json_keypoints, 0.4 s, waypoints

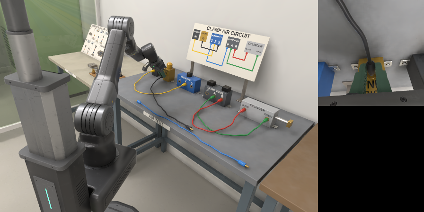R 815 -16 49, 49 -26 -83, 47 88 0, 15. Base. Camera -554 -466 603, 83 28 -48, 34 -94 4
{"arm": {"points": [756.2, 15.8, 149.0, 806.7, -30.8, 49.2, 823.0, -0.3, 49.1]}, "base": [0.0, 0.0, 0.000]}

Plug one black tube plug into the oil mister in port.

{"arm": {"points": [769.0, 8.1, 148.6, 823.7, -32.2, 49.1, 833.1, -14.5, 49.1]}, "base": [0.1, 0.0, 0.000]}
